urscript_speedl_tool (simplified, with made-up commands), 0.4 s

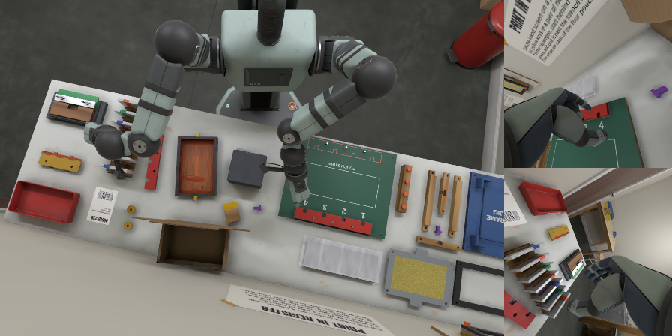R -396 832 229, 5 93 35, -99 -1 17, 52, tips 13 7 104, 17 72 106, 3 72 106, -10 72 102. L 138 973 75, 0 100 1, -35 -1 94, 29, tips 13 -10 105, 12 -68 105, 5 -37 62, -8 -34 56. Base. Camera 1097, 1 99 16, 100 -1 0

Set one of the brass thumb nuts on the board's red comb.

right: speedl(in_tool([-0.001, -0.004, -0.001, 0.00, 0.00, 0.00]), a=5)
right: rq_move(89)
right: set_thumb([0.000, 0.000, 0.000])
right: set_index([0.000, 0.000, 0.000])
right: set_middle([0.000, 0.000, 0.000])
right: set_ring([0.000, 0.000, 0.000])
left: speedl(in_tool([-0.003, -0.001, 0.001, 0.00, 0.00, 0.00]), a=5)
left: rq_move(163)
left: set_thumb([0.000, 0.000, 0.000])
left: set_index([0.000, 0.000, 0.000])
left: set_middle([0.000, 0.000, 0.000])
left: set_ring([0.000, 0.000, 0.000])
set_base([-0.015, -0.048, -0.154])
